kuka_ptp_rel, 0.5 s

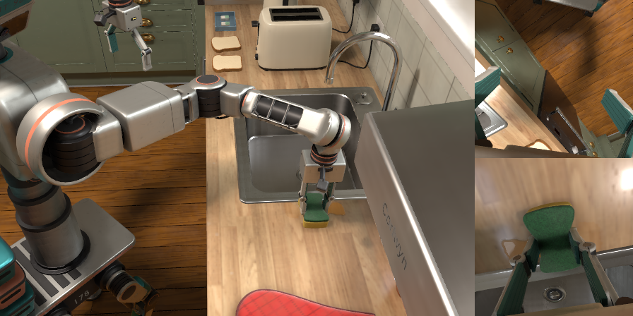R joints 88 6 82 82 54 121 6, 462 -686 28, -1 1 -100, -71 71 1, 44. L joints 118 7 -84 94 -104 119 -131, 417 -27 223, 0 0 -100, 0 100 0, 144. Torso joints 271. Camera -286 -1087 962, 55 49 -68, 67 -74 0

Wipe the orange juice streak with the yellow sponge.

R: PTP_REL {A1 -0.24, A2 11.45, A3 -3.38, A4 -23.76, A5 5.24, A6 0.01, A7 12.82}
R: GRIP(41.4)
